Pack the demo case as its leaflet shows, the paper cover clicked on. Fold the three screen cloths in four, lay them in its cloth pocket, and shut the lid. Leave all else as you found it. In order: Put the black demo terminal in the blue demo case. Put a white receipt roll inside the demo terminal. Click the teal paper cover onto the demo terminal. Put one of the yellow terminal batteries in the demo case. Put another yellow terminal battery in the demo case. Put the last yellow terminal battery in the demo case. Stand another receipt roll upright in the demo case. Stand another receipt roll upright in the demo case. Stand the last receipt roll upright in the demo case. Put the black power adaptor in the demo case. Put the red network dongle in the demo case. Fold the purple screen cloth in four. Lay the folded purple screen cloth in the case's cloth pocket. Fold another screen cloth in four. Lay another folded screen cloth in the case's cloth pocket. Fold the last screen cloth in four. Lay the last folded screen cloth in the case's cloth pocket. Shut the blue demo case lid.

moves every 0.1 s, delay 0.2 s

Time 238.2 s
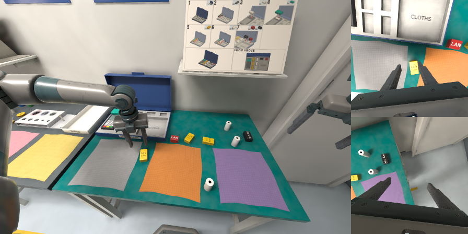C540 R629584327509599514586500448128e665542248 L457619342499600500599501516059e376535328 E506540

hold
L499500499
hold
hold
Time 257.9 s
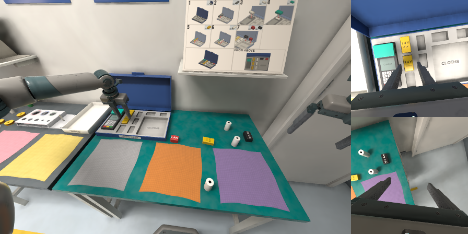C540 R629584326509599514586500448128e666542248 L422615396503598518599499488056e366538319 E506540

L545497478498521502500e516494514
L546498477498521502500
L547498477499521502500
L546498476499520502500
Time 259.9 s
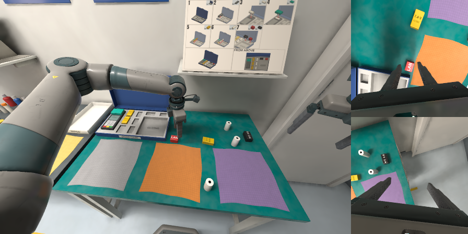C540 R628584326509599514586500448128e665542248 L508616363503600504518503402056e423534348 E506540

L552506495499518501500e555506504
L552506495500518501500
L551506495500518501500
L551506495500518501500
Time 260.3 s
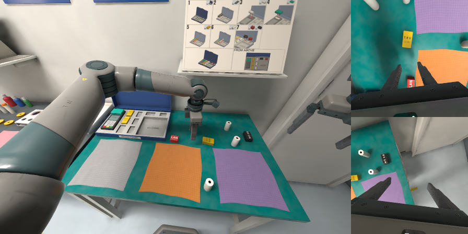C540 R628584326509599514586500448128e665542248 L530619361502600501492501400056e443536350 E506540

L548505496499517501500
L533503497500512501500
L515501498
L503499499501501499500
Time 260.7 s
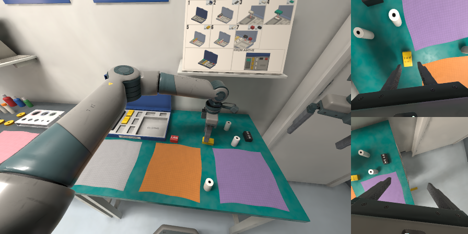C540 R628584326509599514586500448128e665542248 L544621360499600499474499403056e461540348 E506540

hold
hold
L500507500
L501514501
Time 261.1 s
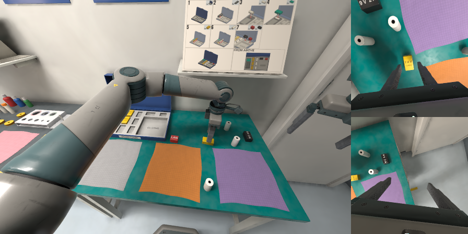C540 R628584326509599514586500448128e665542248 L546621360500600500473500404056e462540348 E506540

L500520502
L500520502e507513500
L500516501e504507499
L500510500e503505499
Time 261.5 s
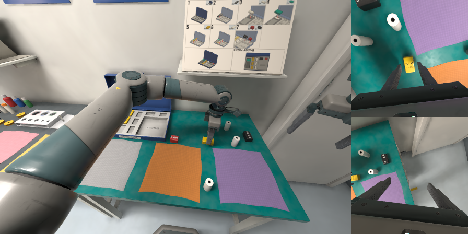C540 R628584326509599514586500448128e665542248 L546627361500600500473500404056e463545348 E506540

L499507499
L499505499
hold
hold
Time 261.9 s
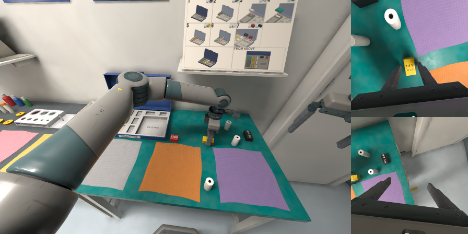C540 R628583326509599514586500448128e665542248 L546629361500600500473500404056e463544348 E506540

hold
L499499499500500500460
L499499499500500500460
L499499499500500500462
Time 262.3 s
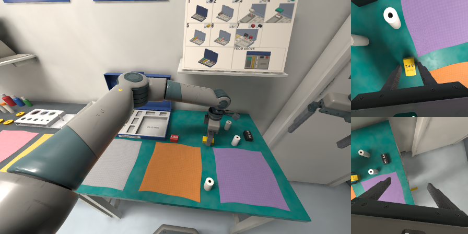C540 R628583326509599514586500448128e665542248 L546630361500600500473500404039e463545348 E506540

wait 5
L498499499
hold
hold
L498490498
L498480496
L499471495
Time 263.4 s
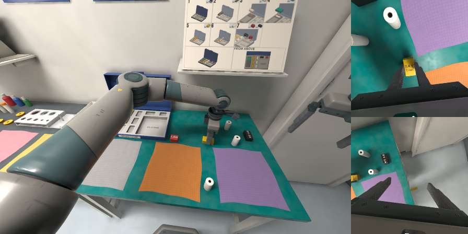C540 R628583326509599514586500448128e665542248 L546629360500600500473500404035e463544348 E506540

L498470494
L495472495
L490475497500498500500
L480481499500492500500e482485501
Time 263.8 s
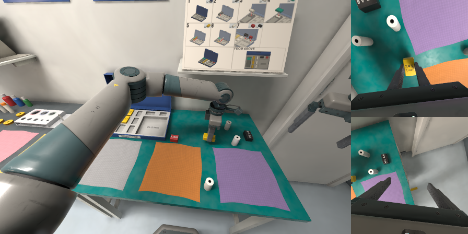C540 R628583326509599514586500448128e665542248 L545619359500600500473500404035e461539348 E506540

L470487500500486500500
L460492502499482500500
L455495503499480500500
L452496503499479500500
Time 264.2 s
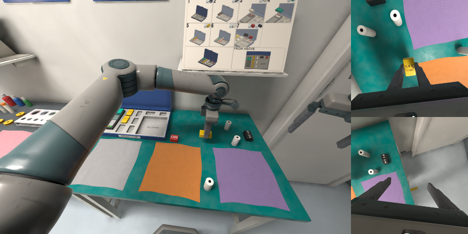C540 R628583326509599514586500448128e665542248 L536614359500600501487501401035e452534349 E506540

L452496503500479500500e459494500
L452496503500480501500e458494498
L452497503500480501500e459493496
L452498503499480500500e458496495
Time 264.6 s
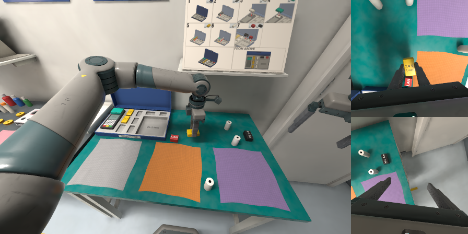C540 R628583326509599514586500448128e665542248 L519613361501600501514501401035e435532349 E506540

L452497504500480500500e457495493
L452496504500480500500
L452497504500480501500
L452497504499479501500
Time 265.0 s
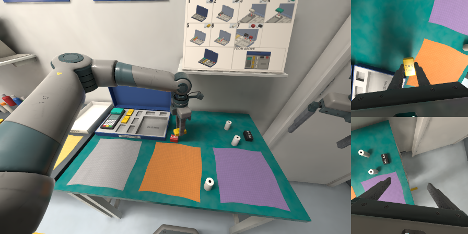C540 R628583326509599514586500448128e665542248 L502613362501600501538500408035e419530347 E506540

L452498504499479500500
L452498505500479500500e460498486
L452498506500480500500e462498485
L451498508500481500500e464499484
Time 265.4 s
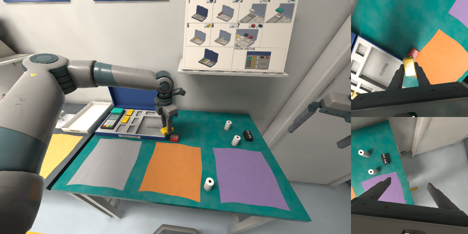C540 R628583326509599514586500448128e665542248 L485612364501600500561500421035e403530342 E506540

L451499508500481500500e464502483
L450500509500482501500e465503482
L451500510500482501500e467504482
L451500512500482500500e469505482
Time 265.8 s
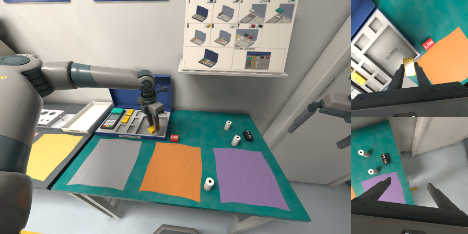C540 R629583326509599514586500448128e665542248 L467612368500600500579500438035e389529335 E506540

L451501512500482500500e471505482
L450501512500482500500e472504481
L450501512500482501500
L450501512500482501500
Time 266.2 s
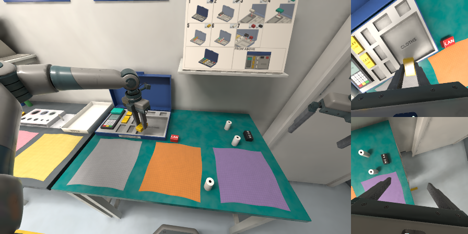C540 R629583326509599514586500448128e665542248 L450613372500600500591500458035e378531328 E506540

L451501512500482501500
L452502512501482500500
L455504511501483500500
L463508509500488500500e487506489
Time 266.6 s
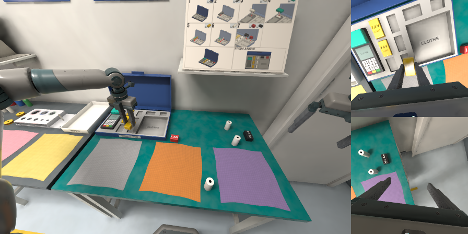C540 R629583326509599514586500448128e665542248 L432613377500600500598500479031e369533321 E506540

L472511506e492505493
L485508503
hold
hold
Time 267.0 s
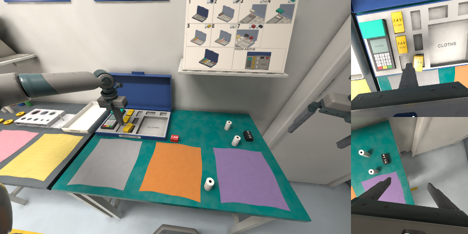C540 R629583326509599514586500448128e666542248 L421617380500600500600500490000e365535317 E506540

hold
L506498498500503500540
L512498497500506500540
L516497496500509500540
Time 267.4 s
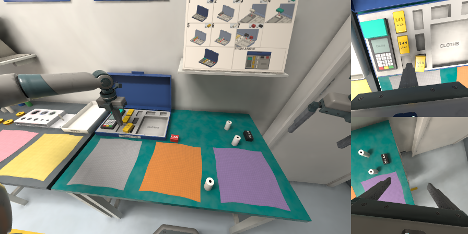C540 R629583327509599514586500448128e666542248 L421617380500600500599500489007e365535318 E506540

L517497496500509500517
L517497496500509500500
L516497496500509500500
L511497497
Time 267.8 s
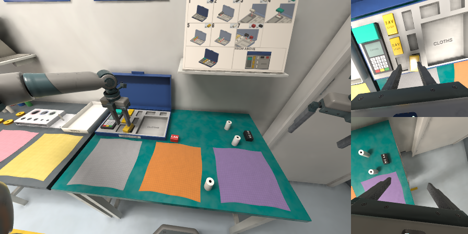C540 R629583327509599514586500448128e665542248 L427616379500600500598500478054e367535320 E506540

L505498498
hold
hold
hold
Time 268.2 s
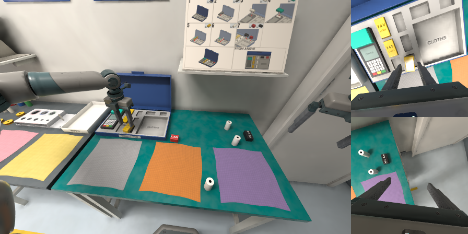C540 R629583326509599514586500448128e665542248 L430615378500600500596500473054e368535321 E506540

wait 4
L500504499501501500500
L500510499
L500513499
L499513499
L500511499
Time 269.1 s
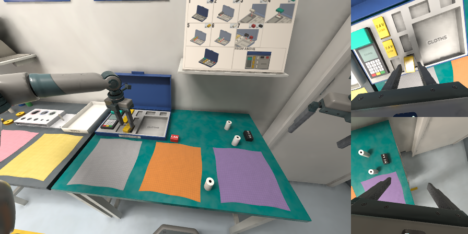C540 R629583326509599514586500448128e665542248 L430618378500600500596500472054e368536321 E506540

L500508499
L500505499
L499504499
hold
